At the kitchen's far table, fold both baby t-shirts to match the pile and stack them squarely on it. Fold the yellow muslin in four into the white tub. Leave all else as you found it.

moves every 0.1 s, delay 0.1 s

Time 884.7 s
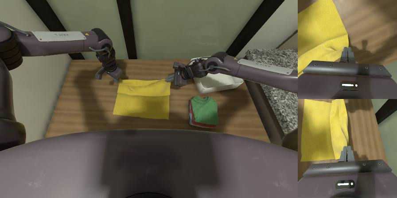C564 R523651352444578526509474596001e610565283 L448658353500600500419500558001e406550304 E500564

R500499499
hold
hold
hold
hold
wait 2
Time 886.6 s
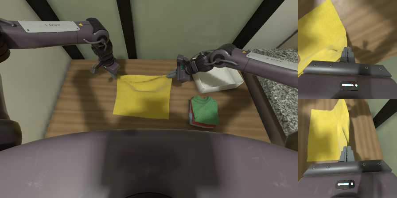C564 R523640352438576523509478597001e612561281 L446647354500600500420500560001e404543302 E500564

R500490498499500501500 L498490498499501500500
R500491498499500501500 L499491499
R500495499 L499495500
hold
R499499499
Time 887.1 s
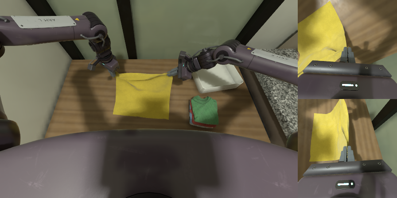C564 R524637352437575522509479597001e612560281 L446643354500600499420500560001e404541302 E500564

hold
L500499498
hold
hold
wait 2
R500506501 L499506500
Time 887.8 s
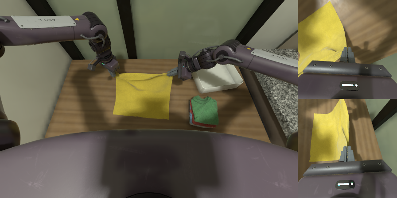C564 R523637352437575522509479597001e612560281 L446643354500600499420500560001e404541302 E500564

R501512503 L500512501
R501515503501500499500 L500514502501500500500
R501515503 L500513502
R500515501501501499500 L499513500
R501514501501501499500 L499512501
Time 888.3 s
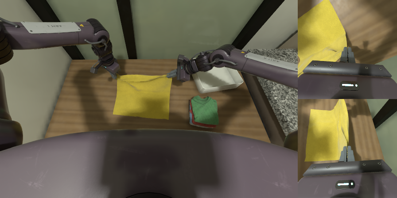C564 R524644354438575522509478597001e611563282 L446650355500600500420500560001e405544303 E500564

R501512500501500499500 L500511500
R501509500501500499500 L500510500
R500506499501501498500 L500507500
R500503497501501498500 L500504498
R500500493501500498500 L499500496
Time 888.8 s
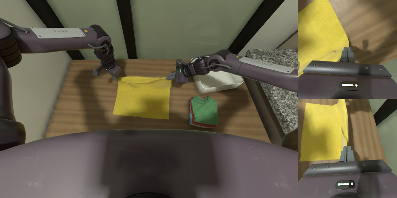C564 R524650354441577525509476597001e609565283 L446656356500600500420500560001e407548304 E500564

R500498488501500497500 L499498492498500500500
R499497482502501497500 L499495487497500500500
R499498478501501497500 L499493483497500500500
R499498477501501497500e505497494 L499493480497500500500
R498498478501500497500e505495495 L499494479497501500500
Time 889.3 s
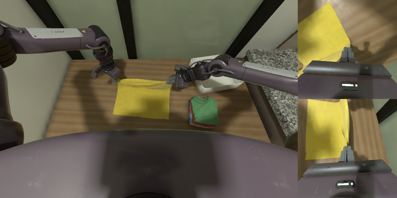C564 R524649346445579527509474596001e612564279 L445654350500600496420502560001e405547303 E500564

R499500480502500497500 L499497481497500500500
R499502481502501497500 L499500482497500500500
R499504481502501496500 L499502482497500500500
R499505481502501496500 L499503482497500500500
R499506481502501497500 L499503482497500500500
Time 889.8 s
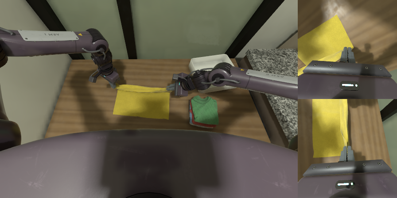C564 R524651335451582531509469595001e616564275 L445654339500599490420506560001e401547301 E500564

R499507482502501497500 L499504482
R499507483502501496500 L499505483498500501500
R499507483502501496500 L499506483497500501500
R499508484502502496500 L499507484497500500500
R499509484502502497500 L499508485497500500500
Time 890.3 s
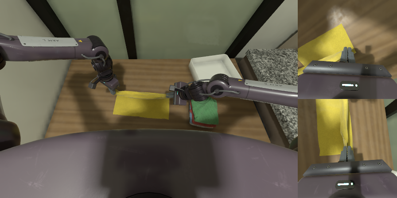C564 R523655326458583535509465593001e616566273 L445657331499599485420508560001e398548299 E500564

R499509485502501497500 L499508486
R500510485502501497500 L500509487498500500500
R499511486502501497500 L500510487498500500500
R499511487502501497500e497505503 L500510488498500500500
R499510487502501497500e497504503 L499509488498500500500
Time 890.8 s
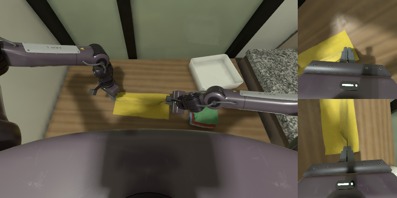C564 R523661318463584539509461592001e616569272 L445663324499598481420510559001e398552299 E500564

R499509488502501497500 L499509488498500500500
R500509488502501497500 L499508489498500500500
R500509488502501497500 L499508490
R499509489501501498500 L499508490498500500500
R499508490501501498500 L499507490
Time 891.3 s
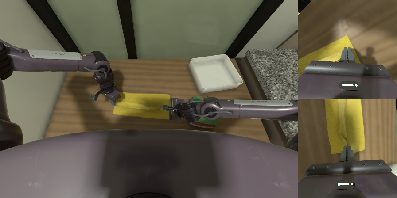C564 R523667312468585542508458591001e615573272 L444668318498597477420512559001e398555299 E500564

R500508490501501498500 L500507492499500500500
R500507490501501498500 L500507492499500500500
R500507491501501498500 L500506492498501500500
R499506492501501498500 L499505493
hold
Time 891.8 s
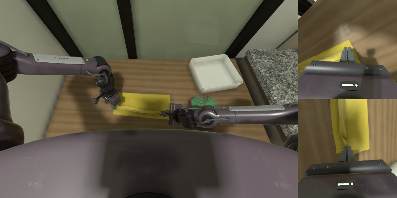C564 R523671308473586544509457590001e613576273 L444672315498597475421514559001e399557299 E500564

R500501498
L500500498
hold
R500499499
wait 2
R500500498 L500499498499499500500
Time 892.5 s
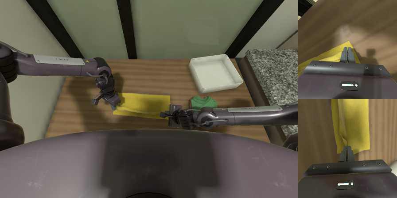C564 R522671307473586544509457590001e613576273 L444672314498597475421514559001e399557299 E500564

R500500496 L500499496
R500501494 L500500495499500500500
R500501493501500500500 L500500495498500500500
R499501494 L500501495498500500500
R500502495 L500501496498500499500
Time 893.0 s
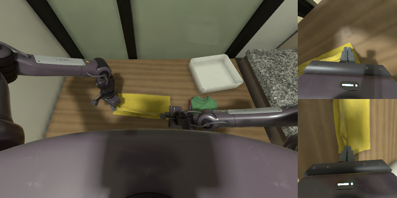C564 R522672305473585544509456589001e613577272 L444672312498596472420515558001e399558299 E500564

R500503496 L500501496498500499500
R500504497501500499500 L500502497498500500500
R499504497502500499500 L500504498498500500500e508500505
R500505498502500499500 L500505499498500500500e508502505
R500505499502500499500 L500505499498500500500
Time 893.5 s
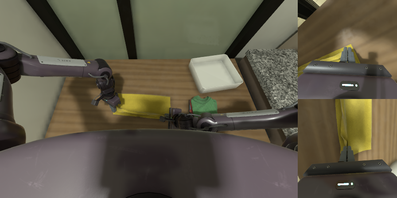C564 R522674304474585546508455589001e612578272 L444674311499595468420518557001e400559300 E500564

R500505500502500499500 L500506499498500500500
R500505500501501499500 L500506501
R500505501 L500505502
R500504502500500499500 L500504503
R500504502500500499500 L500504503
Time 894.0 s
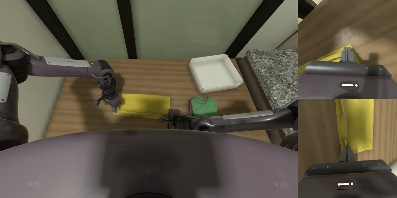C564 R522677305476585548508453588001e610581273 L444677312499594466420520557001e403561301 E500564

R500504502500501499500e495501506 L500504502
R500504501 L500504501
R500504500500500499500 L500504500
R500504499500500499500 L500503499
L499502500
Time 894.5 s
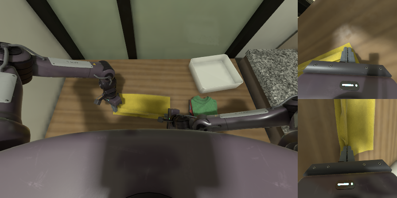C564 R522679306477585548508453588001e609582275 L444680313499594466420520557001e405563302 E500564

R501502499500500499500
hold
L500499499
hold
hold
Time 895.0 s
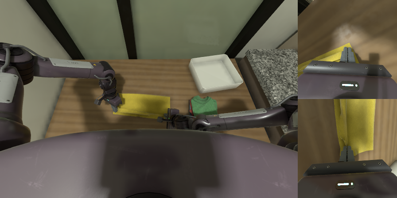C564 R522679306478585548508452588001e609582275 L444680313499594466420520557001e405563302 E500564

hold
hold
R500499497500500500510 L500500499500500500510
R500500496500500500508 L499500498
R500500496
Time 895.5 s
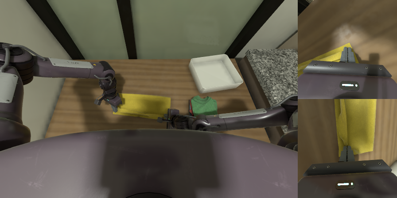C564 R522680306478585548508453588001e609582275 L444680313499594466420520557001e405563302 E500564

R500500497500500500512 L499499498500500500514
R500500497 L499499498
R500500497500500500509 L499499499500500500505
R500500496 L499499499
L499499498
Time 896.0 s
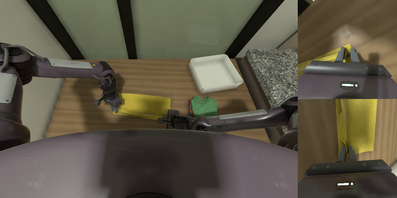C564 R522680305478585548508453588015e609582275 L444680313499594466420520557020e404563302 E500564

R500502497
L500500499
hold
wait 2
R500500492 L499492497501500501500
R500499487500501500506 L497484496503500501504
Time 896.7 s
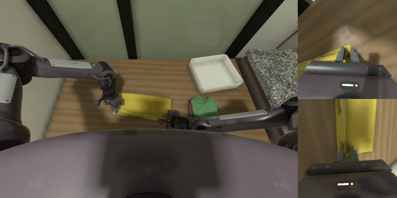C564 R522679304478585548508453588017e609582275 L443680313499594466420519557020e403562301 E500564

R500497488499501500500 L496482497504499501500
R499495490 L496483498504496501500
R499493495497500499500 L496483499503494501500
R499492497495500499500 L497483500503492501500
R499489499494501499500 L497483500504491502500
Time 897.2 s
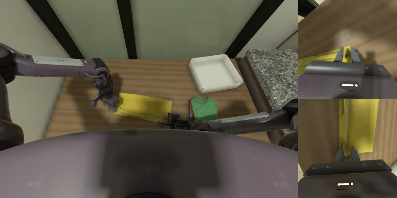C564 R522677300479587545508456589023e610581273 L441671312499596472416514552024e395556297 E500564

R501487499494501498500 L496483500504491502500
R501485498494501498500 L496484500504491502500
R501485499494501499500 L497486500504491502500
R500484500494500499500 L498488500503491502500
R501483500494500498500 L498490500503492502500
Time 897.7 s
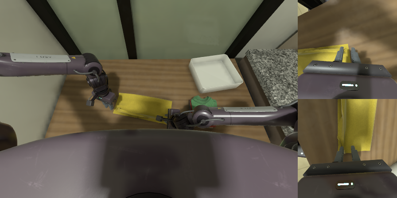C564 R522669299482592535509466594023e611580273 L440662313499598480408507538024e389552292 E500564

R501482501495501498500 L498492500504492502500
R500482502495501498500 L498494500504493501500
R500484502496500498500e491496516 L498496499503494501500
R501486502496500499500 L499498500502494501500
R501491501
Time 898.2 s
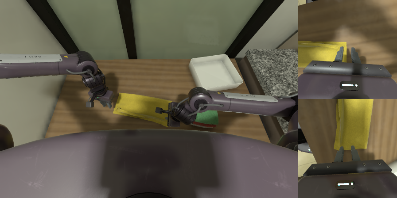C564 R522661301484595527509474596023e608580278 L439659313499599485403503526024e387551290 E500564

hold
hold
hold
hold
hold
L500500499501496501496
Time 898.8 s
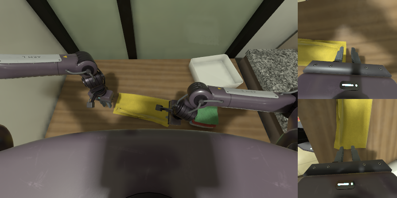C564 R522659301485596525509476597023e607579280 L439659313499599486403503523024e386551289 E500564

L500500499501493501500
L500500499502491500500
L501500499502490500500e499500499
L501500499502489501500
L501500500502489501500
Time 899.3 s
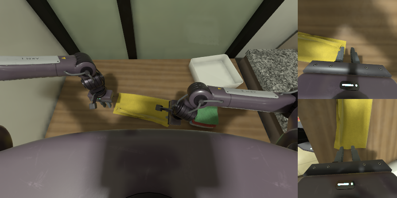C564 R522659301485596525509476597023e607579280 L439659313500599489400501506020e385551288 E500564

L501501500502488501500
L501501500502487501500
L502500499502487501500
L502500499502486501500
L501501500503486501500
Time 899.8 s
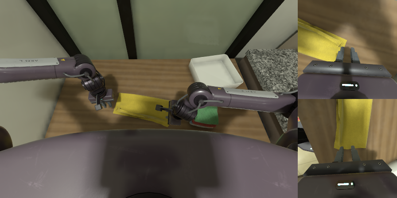C564 R522659301485596525509476597023e607579279 L439660313501600492402499481020e384553287 E500564

L501502500503486501500
L501502500503485501500
L501502499502484501500
L501502499502484501500
L501502499503485501497e500499501
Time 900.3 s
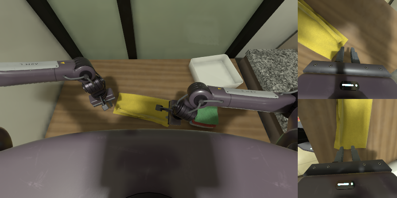C564 R522659301485596525509476597023e607579280 L440661314500600497412499453020e383555285 E500564

L502501500503485501497
L502501500502484500497
L501503500501484500500
L501503500500485500500
L502503500500485500500
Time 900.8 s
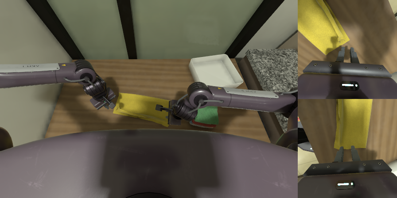C564 R522658301485596525509476597023e607579280 L441663314500600500430500429017e383556286 E500564

L502503500500485500500
L502503500500485500500
L502503500500486500500
L502504501500487500500
L502503501500487500500
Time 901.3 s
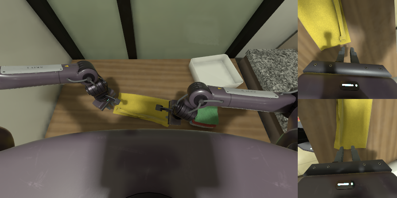C564 R522658301485596525509476597023e607579280 L441665315500600500450500413017e384558286 E500564

L502503501500487500500
L501503501501488500500
L501503501501489500500
L502503500500490500500
L502503500500491500500
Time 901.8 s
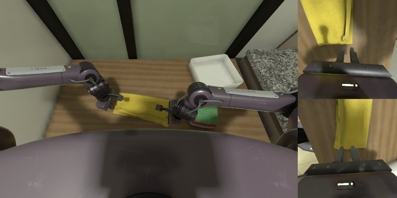C564 R522658301485596525509476597023e607579280 L442667316500600500471500404017e385560286 E500564

L501502500500492500500
L501501500500495500500
hold
hold
R503501506498502498500 L501496506500500500505
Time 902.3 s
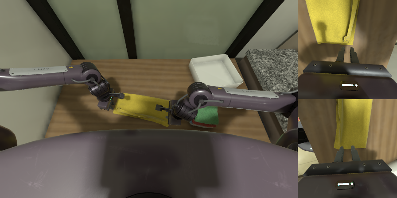C564 R522658301485596525509476597023e607579280 L443668316500600500481500402017e386562287 E500564

R506502514495503497500 L502493514e508496509
R507503520493504497500 L503493520e510496511
R508505522493505497500 L504494522500499500500e510496511
R508507523492505496500 L505496523
R507507524492505496500e483495519 L506497524
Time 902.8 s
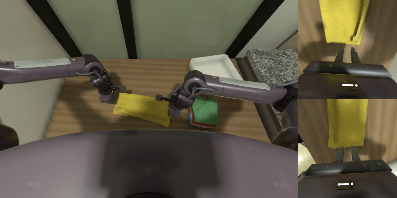C564 R526661310491598515515486598023e604578284 L444665326500600500482500402022e389560290 E500564

R506509524493503496500e483491520 L506500524
R506511525495501497500e484494516 L507504523
R505512524496500497500 L507507521
R505513522496500497500 L507509519
R504513519496500498500 L507510517
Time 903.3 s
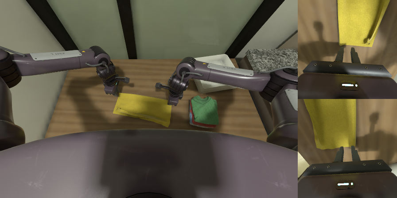C564 R529668325499600503518497598023e593576294 L448668340500600500482500402022e399562298 E500564

R502511515497500499500 L506510513
R501506508 L503506507
hold
hold
hold
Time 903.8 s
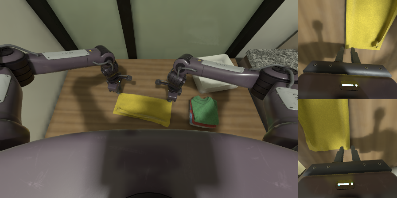C564 R529671330500600500518500598023e590577295 L450671344500600500482500402022e403564300 E500564

hold
hold
hold
hold
R502508499499500499500 L500508493
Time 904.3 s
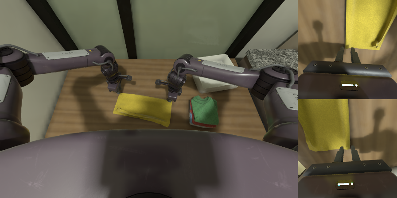C564 R529671330500600500518500598023e590577295 L450671344500600500482500402022e403564300 E500564

R504518499 L500517488500499500500
R502522499499500500500 L500521489
R500519500 L500520495
R501512499 L500512498
L500503499
